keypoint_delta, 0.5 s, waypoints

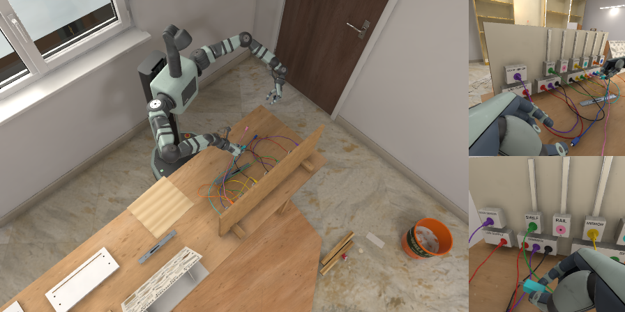R 125 1724 995, 53 68 52, 62 11 -77, 2, tips 14 29 104, 13 50 105, 6 37 54, -8 34 49. L 294 1692 1318, -67 62 -41, -52 0 85, 15, tips 13 -20 104, 13 -59 105, 6 -37 62, -8 -34 55. Base. Camera 1892, 4 88 48, 100 -5 0

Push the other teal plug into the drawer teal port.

R459504434559474460538482462t500507498i501492497m500500500r500501499 L500500500503500496498500504t500500500i500500500m500500500r500500500 B500500500
